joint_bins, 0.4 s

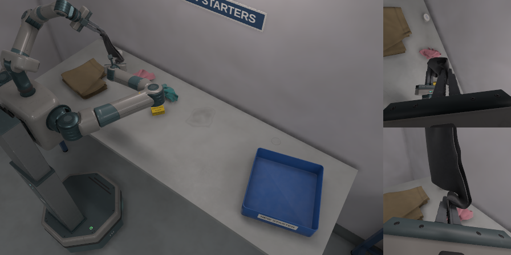R joints 90 27 -100 119 -159 49 -101, 666 85 284, 66 62 -42, 68 -73 0, 4. L joints 105 36 -62 114 81 -98 148, 621 124 525, 61 -20 -77, 73 -23 64, 8. Torso joints 756. Base. Camera -326 -1199 1565, 51 36 -78, 59 -81 2

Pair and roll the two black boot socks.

174 132 87 100 185 30 81 0 131 126 129 133 131 125 135 15 128 128 128 128
